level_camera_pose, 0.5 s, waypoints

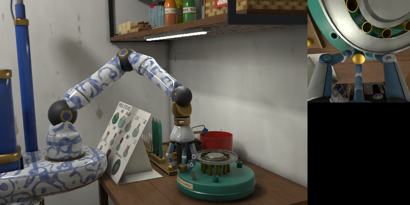R 95 409 1226, 0 100 0, -21 0 -98, 40, tips 0 -28 147, 24 14 147, -24 14 147. Base. Camera 500, 0 14 99, 100 3 0
R524602557500600500479500402040t500500500i500500500m500500500 B500500500

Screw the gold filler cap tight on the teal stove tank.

R524603557500600500479500402031t500505500i495497500m505497500
